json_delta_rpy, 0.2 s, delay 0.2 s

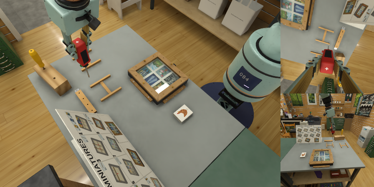R 847 -449 1087, 7 -28 -96, 98 18 2, 41. Base. Camera 972 73 1583, -32 -39 -86, -78 62 1

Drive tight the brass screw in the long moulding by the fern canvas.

{"arm": {"position": {"x": -38.0, "y": 31.6, "z": -1.4}, "grip": 0.18}}
